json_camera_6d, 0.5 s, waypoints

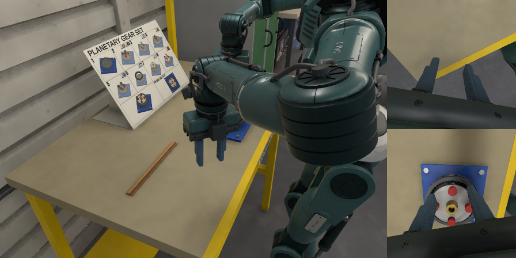R 125 -147 998, 6 75 66, 98 8 -18, 50. L 38 65 681, 1 84 54, 93 -20 29, 40. Base. Camera 563, -4 -83 -55
{"right": {"position": [0.125, -0.147, 0.998], "rotation": [0.190, -0.657, 0.729, 0.980, 0.085, -0.179], "gripper": 0.050}, "left": {"position": [0.038, 0.065, 0.681], "rotation": [-0.355, -0.505, 0.787, 0.935, -0.205, 0.291], "gripper": 0.040}, "base": [0.000, 0.000, 0.000]}

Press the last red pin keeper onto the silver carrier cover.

{"right": {"position": [0.156, -0.195, 1.045], "rotation": [0.189, -0.660, 0.727, 0.980, 0.082, -0.181], "gripper": 0.050}, "left": {"position": [0.038, 0.065, 0.681], "rotation": [-0.356, -0.504, 0.787, 0.935, -0.204, 0.292], "gripper": 0.040}, "base": [0.000, 0.000, 0.000]}
